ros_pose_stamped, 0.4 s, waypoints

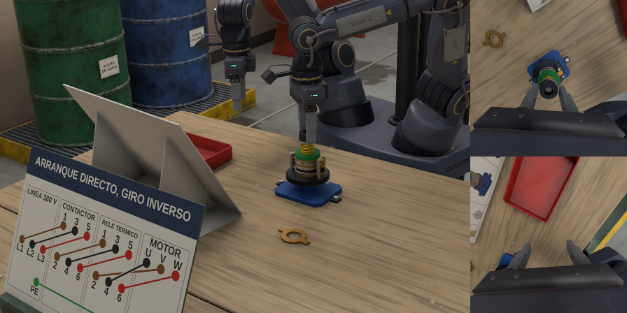R 456 -122 162, 0 0 -100, -71 -71 0, 72. L 466 138 151, 0 0 -100, -42 -91 0, 42. Base. Camera 1456 1233 759, -53 -74 -41, -79 60 -6
right_pose: {position: {x: 0.4565, y: -0.1223, z: 0.1618}, orientation: {x: 0.923, y: -0.384, z: 0.000, w: 0.001}}
right_gripper: {position: 0.0720}
left_pose: {position: {x: 0.4655, y: 0.1382, z: 0.1514}, orientation: {x: 0.976, y: -0.216, z: -0.001, w: 0.001}}
left_gripper: {position: 0.0421}
base: {forward: 0.0000, left: 0.0000, turn_left: 0.000}

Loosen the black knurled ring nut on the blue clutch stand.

right_pose: {position: {x: 0.4566, y: -0.1222, z: 0.1618}, orientation: {x: 0.923, y: -0.384, z: 0.000, w: 0.001}}
left_pose: {position: {x: 0.4657, y: 0.1376, z: 0.1514}, orientation: {x: 0.986, y: 0.166, z: -0.001, w: 0.001}}
left_gripper: {position: 0.0276}
base: {forward: 0.0000, left: -0.0001, turn_left: 0.000}
